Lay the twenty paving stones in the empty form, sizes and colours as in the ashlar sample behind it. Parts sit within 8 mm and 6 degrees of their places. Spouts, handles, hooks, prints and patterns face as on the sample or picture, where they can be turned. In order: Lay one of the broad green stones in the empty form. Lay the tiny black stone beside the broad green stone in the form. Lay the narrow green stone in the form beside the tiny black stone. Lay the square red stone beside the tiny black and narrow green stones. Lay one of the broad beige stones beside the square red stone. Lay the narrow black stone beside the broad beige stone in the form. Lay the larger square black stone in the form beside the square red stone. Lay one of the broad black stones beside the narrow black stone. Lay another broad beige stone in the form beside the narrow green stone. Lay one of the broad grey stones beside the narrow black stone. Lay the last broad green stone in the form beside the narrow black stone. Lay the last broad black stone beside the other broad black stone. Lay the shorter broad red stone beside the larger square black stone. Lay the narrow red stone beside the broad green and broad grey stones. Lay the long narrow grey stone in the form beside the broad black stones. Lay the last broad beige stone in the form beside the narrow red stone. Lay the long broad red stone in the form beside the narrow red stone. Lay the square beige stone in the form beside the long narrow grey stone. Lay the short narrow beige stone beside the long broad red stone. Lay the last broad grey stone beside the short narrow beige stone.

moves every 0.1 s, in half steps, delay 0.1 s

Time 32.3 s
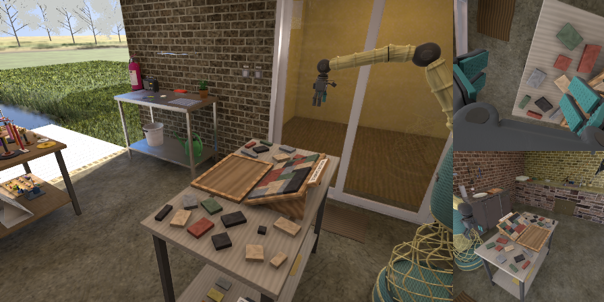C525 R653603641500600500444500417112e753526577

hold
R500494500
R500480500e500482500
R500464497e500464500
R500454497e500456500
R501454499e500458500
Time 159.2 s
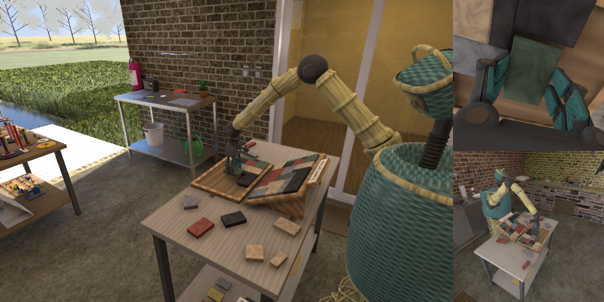C525 R511669551500600500446500416065e587531503

hold
R501502501
R501510501
R500514500
R501516499
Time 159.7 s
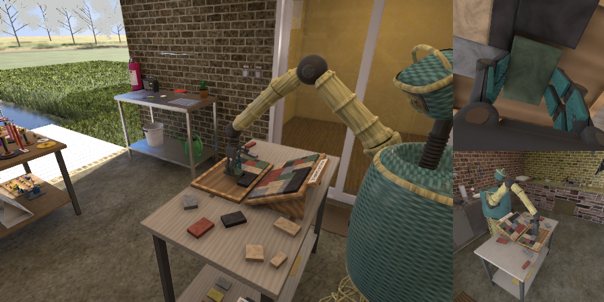C525 R511670552500600500446500416065e587532503

R507514501
R513510501
R511506502
R504504501
R500502497
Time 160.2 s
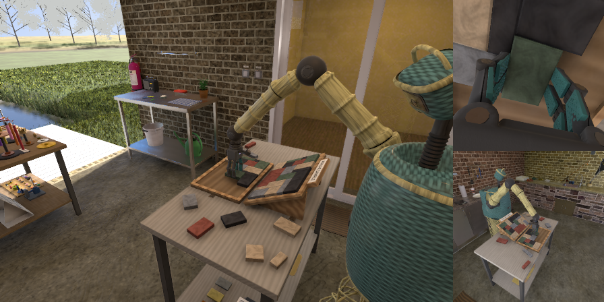C525 R513674552500600500446500416065e586533505

R497502497500500500510
R499500499500500500503
hold
hold
hold
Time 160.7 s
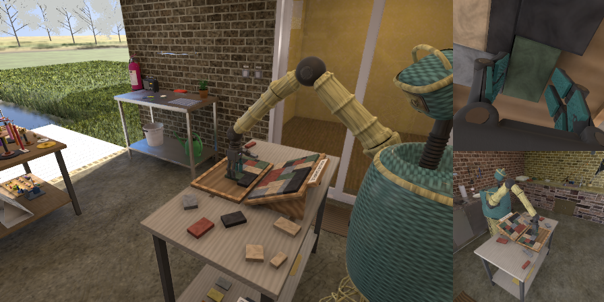C525 R513675552500600500446500416068e586534505

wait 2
R500492500
R500482497500498500511
R499472489500494500500
R499470475500490500500
R496478453500484500500
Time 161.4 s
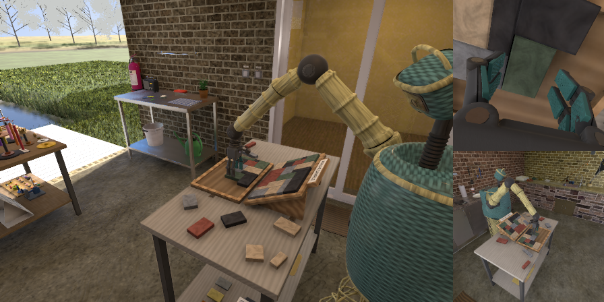C525 R513670550500600500448500414079e587532504

R496488432500476500500
R494496414500472500500
R493496405500472500500
R493498400500474500500
R491500399500474500500
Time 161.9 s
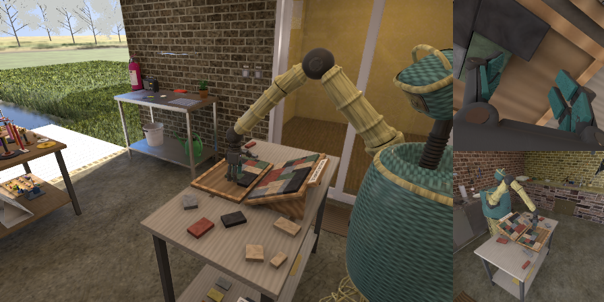C525 R511668529500600500470500405079e589526496

R492500401500472500500
R493500403499472499500
R493498403499474499500
R492500401499474501500
R491502399499472501500
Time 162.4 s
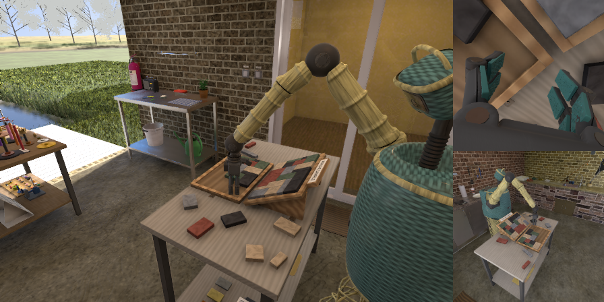C525 R509668502500600501495501400079e588521483

R493502400499472499500
R492506401499472499500
R490514403500474500500
R494520411500474500500
R496522424497474500500
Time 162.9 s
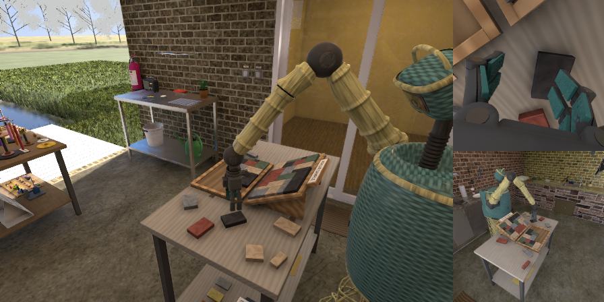C525 R507670475500600501521501402079e585520472

R496516448497480500500
R498510469499486501500
R499504486
R500500494500498500500
hold
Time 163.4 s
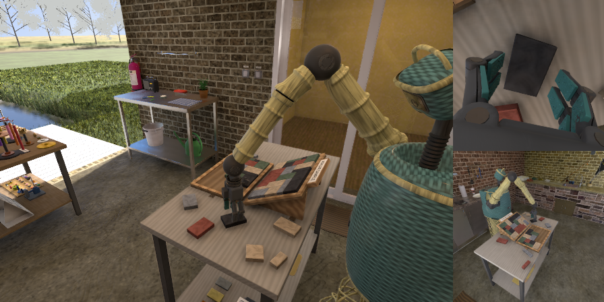C525 R507674464499600500535500406079e582522467

hold
hold
hold
R500510503
R500520503
R500524503
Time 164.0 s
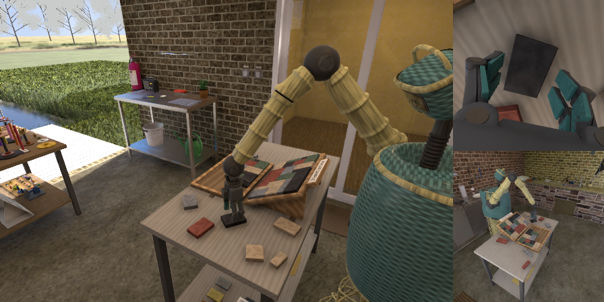C525 R507675464500600500535500406079e581522468

R500522500
R501516499
R500510500
R500504500
hold
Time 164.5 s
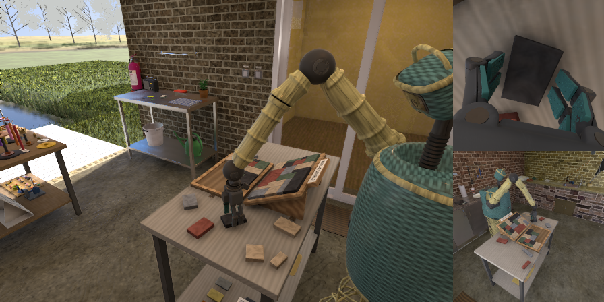C525 R507680465500600500535500406079e578525468

R501498499500502500476
hold
R500500500
hold
hold
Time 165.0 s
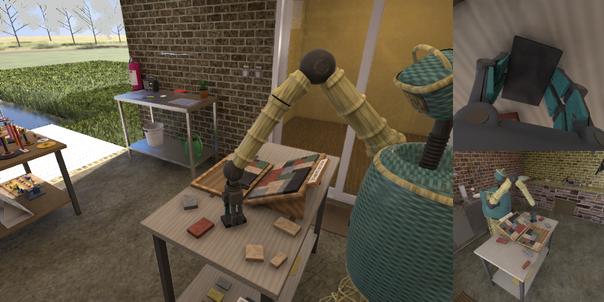C525 R507680465500600500534500406065e578525468

hold
R500490500
R499476501500498500500
R502454510500494500500
R504432522500490500500
R505420542500482500500
R506422562499474499500
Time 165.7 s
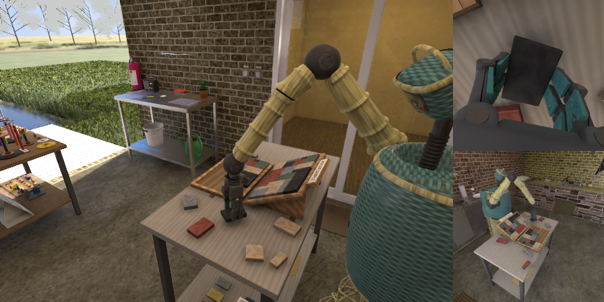C525 R507671467500600500538500407065e584520470

R509436580499470499500
R511456590500470500500
R512478591500472500500
R512496591500472500500
R511516593501470501500
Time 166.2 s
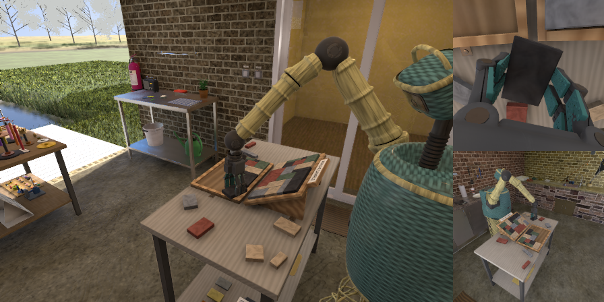C525 R510656488500600499561500421065e598517491

R509532592501472501500
R510544582500472500500
R508546569500472500500
R506536548501478501500
R504522528503486500500
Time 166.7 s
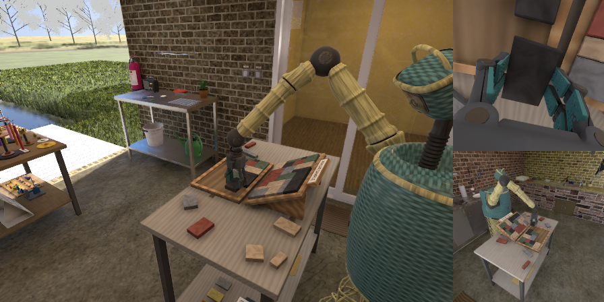C525 R512665512500600499581499441065e601526511

R502508510
R500500500500498500500
hold
hold
R500502497
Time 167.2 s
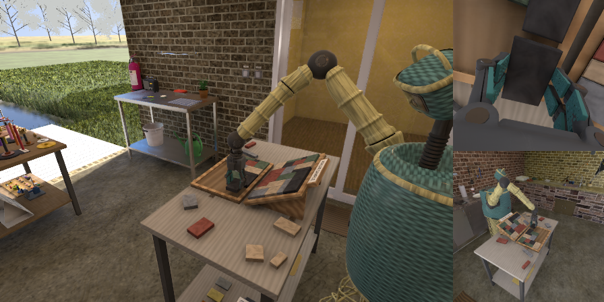C525 R513669516500600500584500446065e600529515

R501510496
R501514499
R501514501
R503514503
R504512504
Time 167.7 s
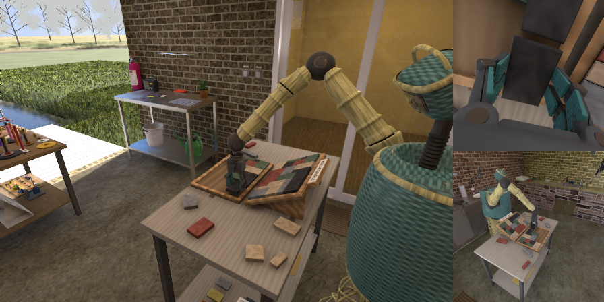C525 R513672516500600500584500446065e599530515

R504512504
R506510503
R506508500
R505506497
R504504496
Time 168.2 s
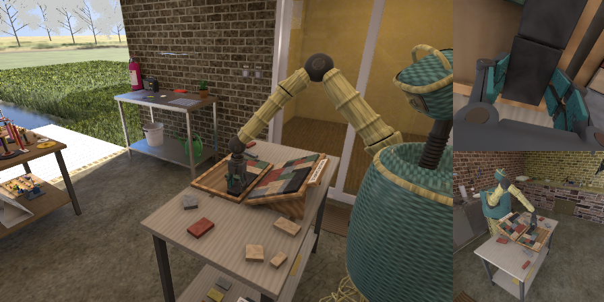C525 R514676517500600500584500446065e598532516

R501502499500500500510
R501500499
R501498499500500500500
hold
hold
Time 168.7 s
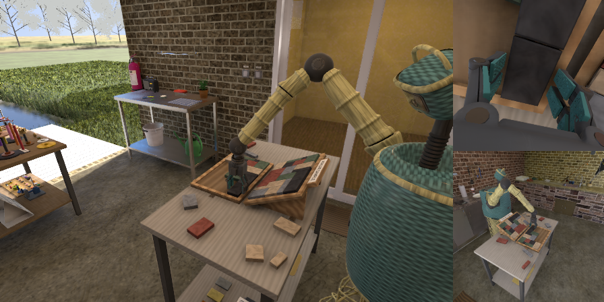C525 R515677517500600500584500446075e597532516

hold
R500490500
R499478499500500500504
R494466489
R487462478500502500500
R475470462500504500500
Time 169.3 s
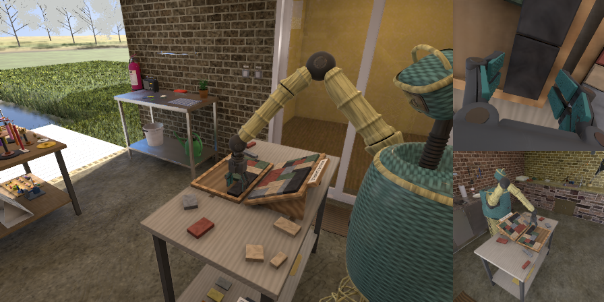C525 R514672516500600500584500446079e599530515

R461484444500506500500
R451496429501506499500
R445500421501506499500
R443498417500506500500
R444498418499506501500
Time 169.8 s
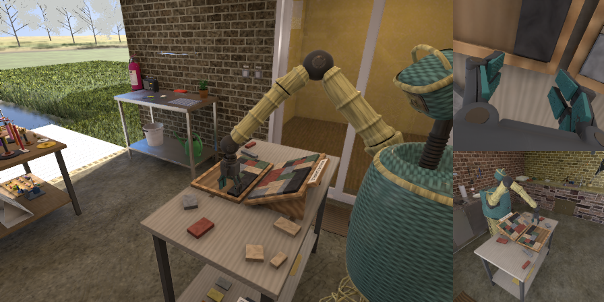C525 R503668500500600500581500442079e591528503

R444500418499504501500
R443502417500504500500
R443502417500506500500
R444502418499506501500
R444506418499506501500
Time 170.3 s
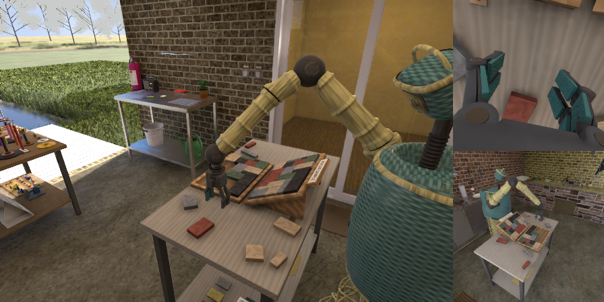C525 R488668477501600500578500437079e578532487

R445514421499506501500
R449520425500506500500e458534457
R457522437e463532464
R471518458499504501500
R483510474
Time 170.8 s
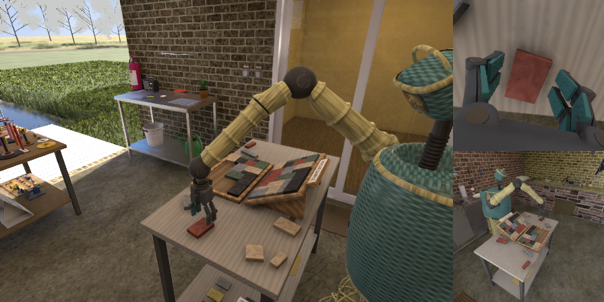C525 R474672456501600500575500434079e566540474

R492502488
hold
hold
hold
hold
R501510499
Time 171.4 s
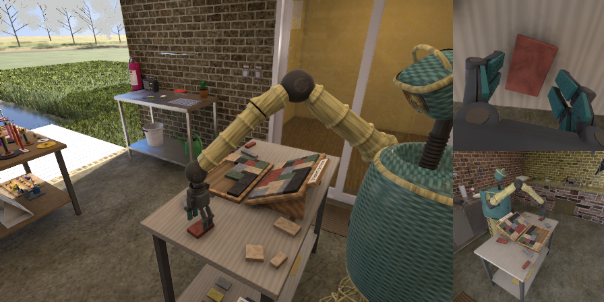C525 R471673453500600500574500433079e564542471

R503518500
R501522501
R500522500
R500516500
R500508500
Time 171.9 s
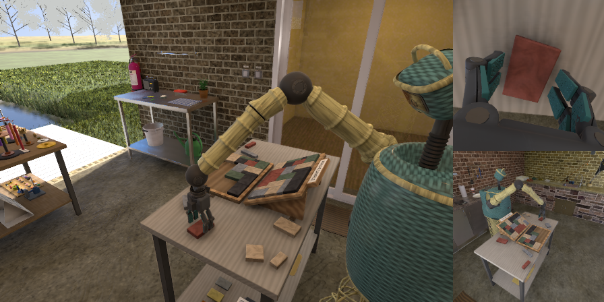C525 R472678453500600499574500433079e563544471

hold
R500500500500500500476
R500500500
hold
hold
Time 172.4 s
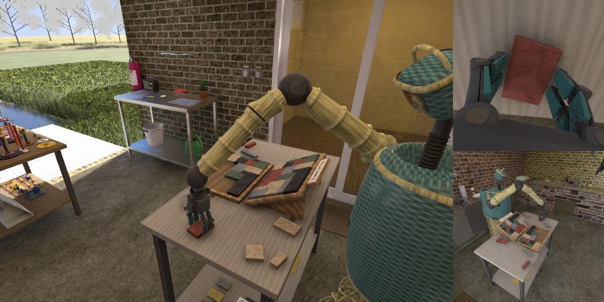C525 R472679453500600500574500433065e562544471

hold
hold
R500484500
R501464501501502501500
R503440508500506500500
R505428518500508500500
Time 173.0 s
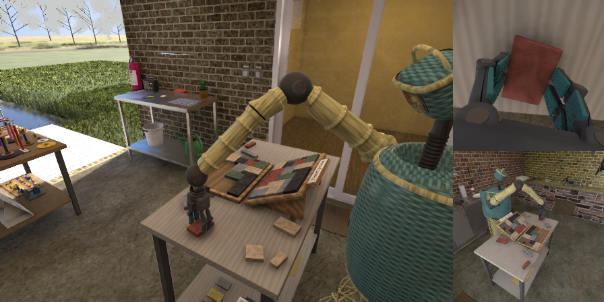C525 R472676453500600500574500432065e564542471

R509442538500514500500
R513468555500520500500
R517488568500522500500
R519494578500524500500
R520496580500524500500
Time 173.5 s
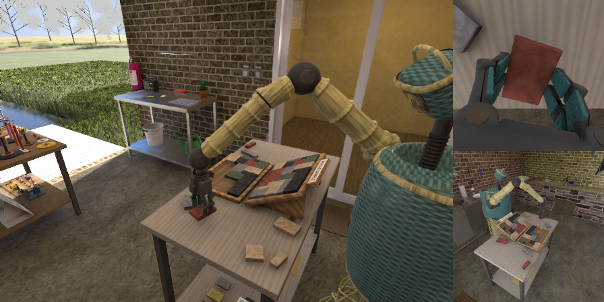C525 R475664465500600500563500422065e571535475

R521498578501522499500
R520498580501522499500
R520498580500524500500
R522498581500524500500
R523498579500522500500
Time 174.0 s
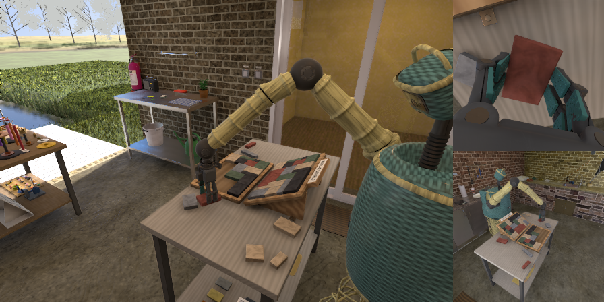C525 R480664487500600500544500410065e575533485

R520496577500522500500
R519496578501522499500
R520498580503522500500
R520498580501524501500
R522496581500524500500
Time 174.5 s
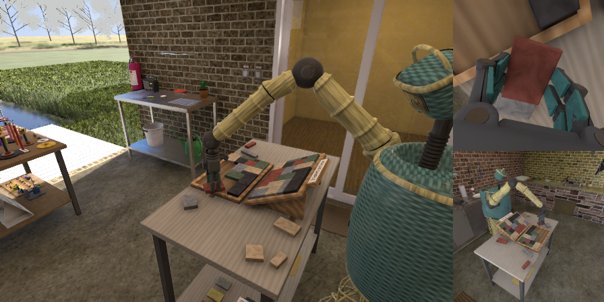C525 R485664509500600500523500403065e579533493

R522496581500522500500
R520498577501522499500
R519496578501524499500
R520496580501524501500
R521498578501522501500
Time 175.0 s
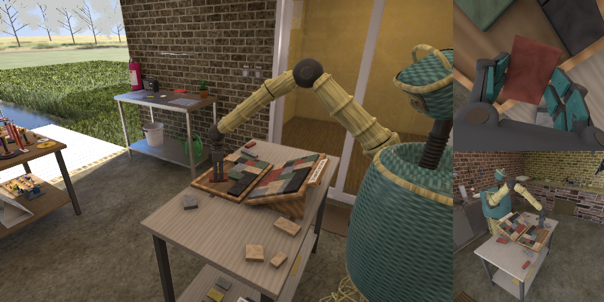C525 R491664531500600500501500400065e582535502

R521498578500522500500
R520498580500522500500
R520498580500524500500
R520496580501524499500
R520498577503522500500
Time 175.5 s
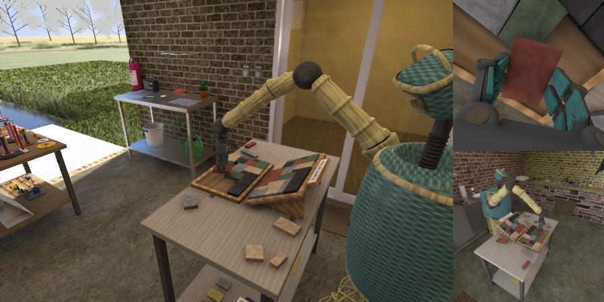C525 R496665554500600499479499402065e585539511

R521500578501522501500
R520502580500522500500
R520506580500524500500
R518512570500524500500
R515514559503522500500
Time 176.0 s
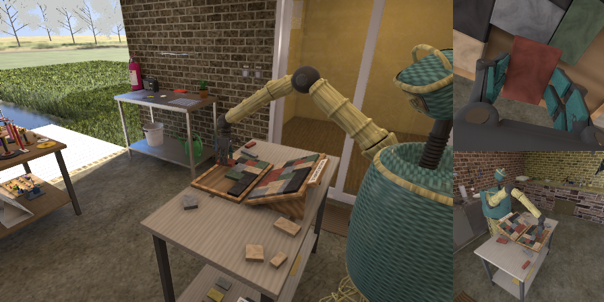C525 R501666576500600499458499409065e587545519

R509508541503516500500
R507504525500510500500
R505498510500506500500
R501498501
hold
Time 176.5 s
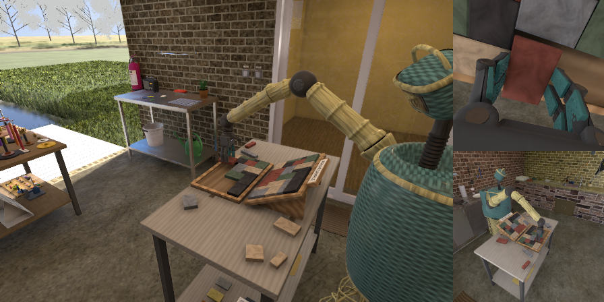C525 R504669586500600500446500416065e586549523

hold
R501502499
R501508499
R499514499
R500516500
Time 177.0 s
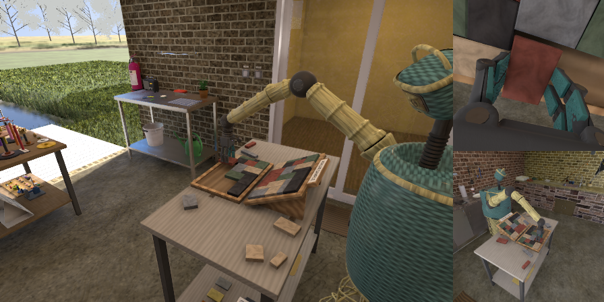C525 R504670586500600500446500416065e586550523

R507514501
R513508501
R511506499
R506506500
R500504500
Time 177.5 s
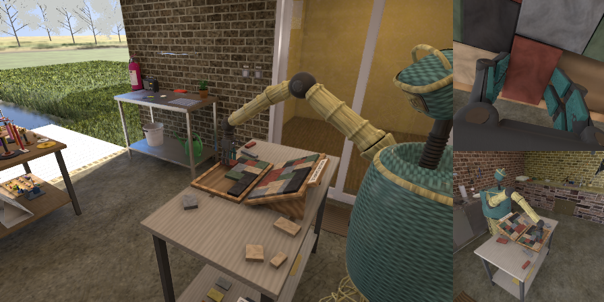C525 R506674586500600500446500416065e586551525

R499502499500500500510
hold
hold
hold
hold
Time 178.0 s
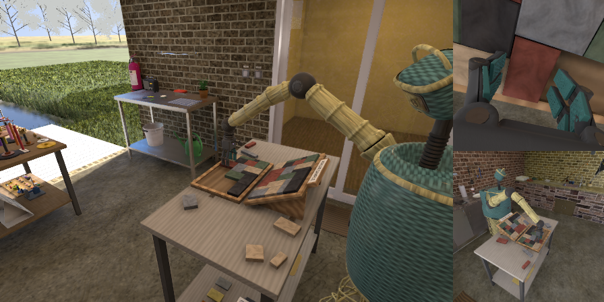C525 R506675586500600500446500416075e586552525

R500500500500500500493
hold
hold
hold
hold
R500492500
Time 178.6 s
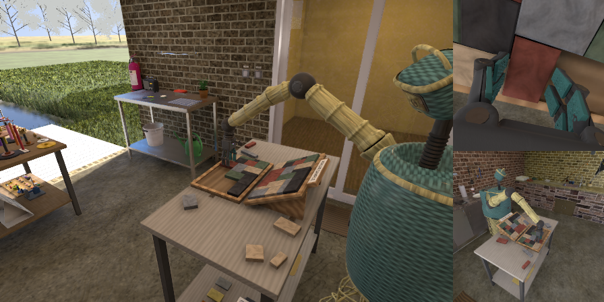C525 R506675586500600500446500416068e586552525

R500482500500502500478
R503472505500506500500
R508470512500512500500
R516478525500522500500
R522488538500532500500
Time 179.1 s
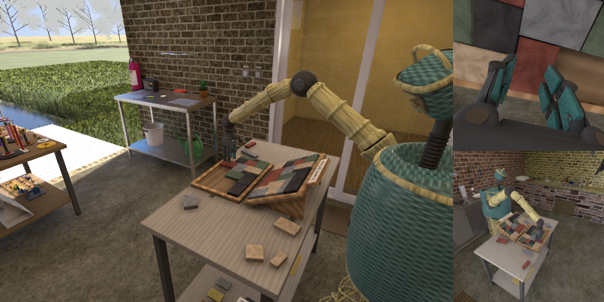C525 R507669588500600500440500420046e587549524

R527496551500536500500
R530498556501536499500
R531500555501534499500
R533500556500534500500
R533500559500536500500
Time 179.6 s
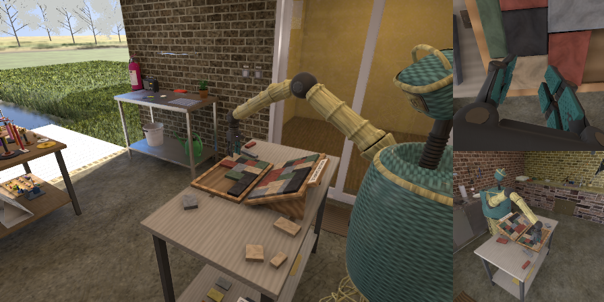C525 R514668603500600500417500444046e588552527

R533500559500536500500
R530500556500534500500
R530498556503534500500
R533498556503536500500
R531500555500534500500
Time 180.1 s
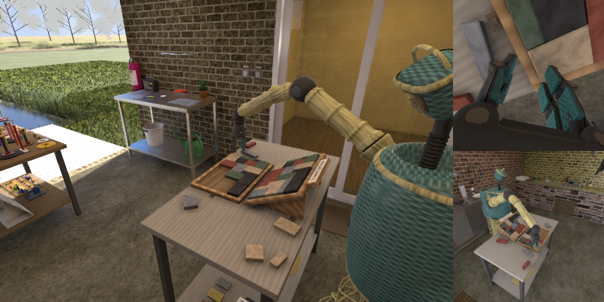C525 R523668619500600500403500475046e590557533

R532500558500534500500
R532500558500536500500
R532498558500536500500
R533498556501534499500
R532498558503534500500
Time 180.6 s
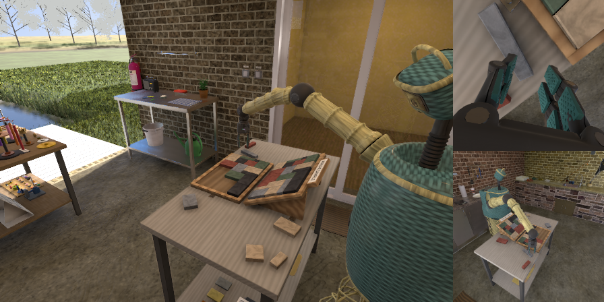C525 R532668635500600499400500508046e592566540

R532500558501534501500
R531500555500536500500
R533502556500536500500
R532506558500534500500
R530510556500534500500
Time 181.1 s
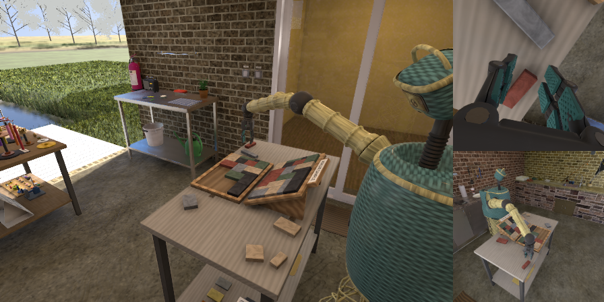C525 R540668651500600499409500541046e595577548

R528516549501534499500
R524516543503534500500
R517510529501526501500
R512506516500518500500
R505502507
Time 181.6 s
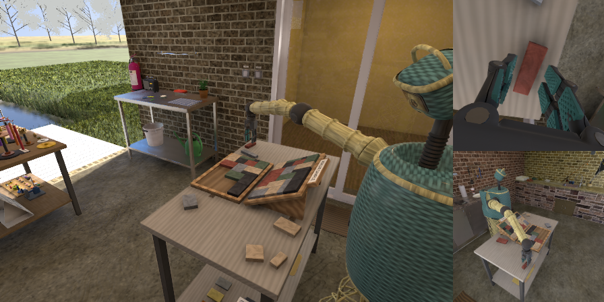C525 R547672663500600499424500565046e599593556

hold
hold
hold
hold
hold
R500508500
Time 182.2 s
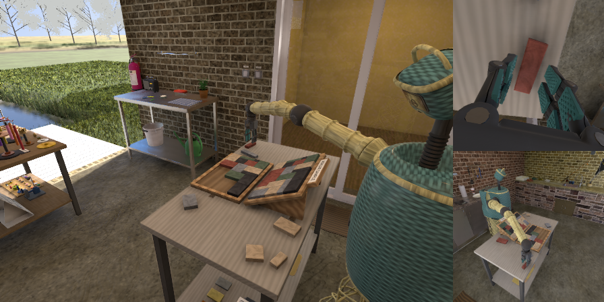C525 R547672664500600500426500567046e599596557

R500518500501502501500
R500524500
R499522499500500500500
R501516499
R501510499
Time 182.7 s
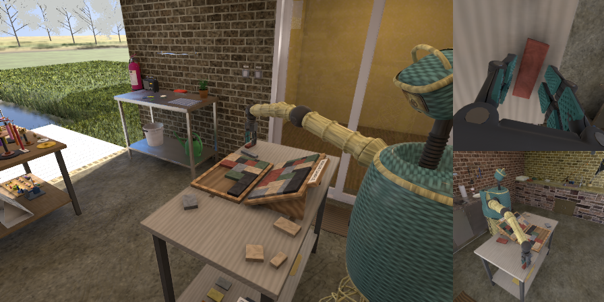C525 R547677664500600500426500567046e599598557

hold
hold
R499496499500500500475
hold
hold
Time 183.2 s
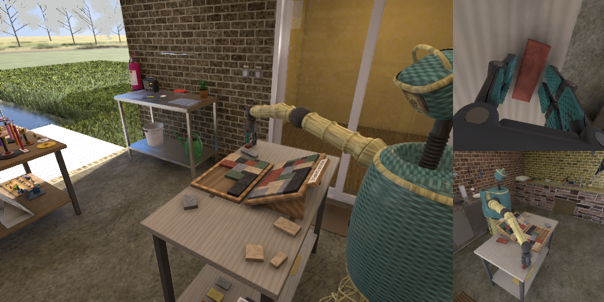C525 R547679664500600500426500567045e599599557

hold
hold
hold
R501482499
R500462497
R495438490
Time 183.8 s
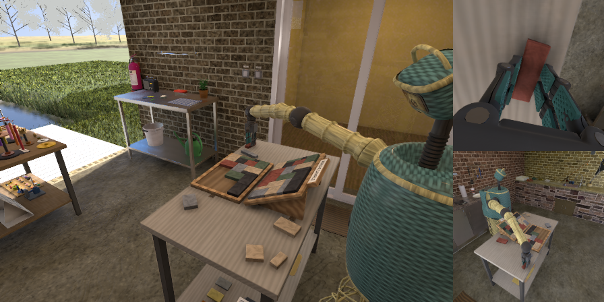C525 R547678664500600500426500567031e599598557

R490430478
R481442461500498500500
R474466448501496499500
R469486435501496499500
R466494427500496500500
